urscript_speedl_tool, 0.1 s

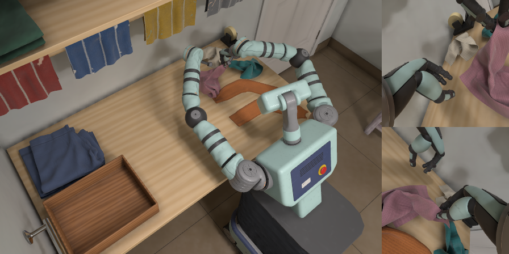R 179 1128 1141, 0 100 1, -55 -1 83, 0, tips 12 31 106, 18 41 105, 2 43 105. L 43 1148 1141, 1 100 4, -5 4 -100, 22, tips 9 -21 103, 21 -55 108, 1 -56 107. Base. Camera 2052, 1 83 56, 100 -2 0

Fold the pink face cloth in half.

speedl(in_tool([0.000, 0.000, 0.000, 0.00, 0.00, 0.00]), a=5) # right
rq_move(255) # right
set_thumb([0.000, 0.000, 0.000]) # right
set_index([0.000, 0.000, 0.000]) # right
set_middle([0.000, 0.000, 0.000]) # right
speedl(in_tool([0.035, -0.062, 0.091, -0.05, 0.00, 0.07]), a=5) # left
rq_move(135) # left
set_thumb([0.010, -0.001, 0.002]) # left
set_index([0.000, 0.000, 0.000]) # left
set_middle([0.000, 0.000, 0.000]) # left
set_base([0.000, 0.000, 0.00])
